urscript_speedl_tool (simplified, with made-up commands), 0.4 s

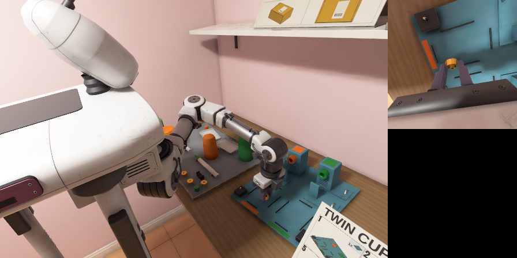R 176 650 606, -7 99 11, 84 0 54, 26. Base. Camera 1508, -7 48 88, 99 15 0

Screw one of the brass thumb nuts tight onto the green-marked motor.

speedl(in_tool([0.001, 0.000, 0.033, 0.00, 1.25, 0.02]), a=5)
rq_move(255)
set_base([0.000, 0.000, 0.000])
